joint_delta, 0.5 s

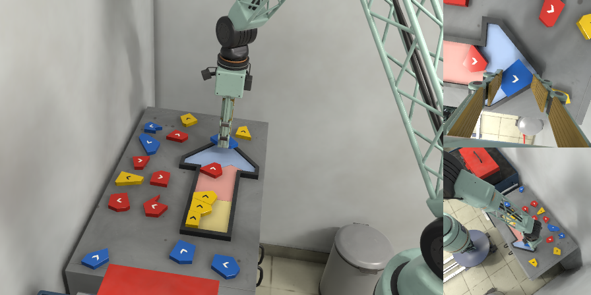R joints 45 36 107 2 37 -48, 553 -512 82, 1 2 -100, 2 -100 -2, 65. Torso joints 149. Base. Camera 469 628 886, 6 -80 -60, -99 -14 8

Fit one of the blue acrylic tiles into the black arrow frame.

R506514498482483518492 B500500500
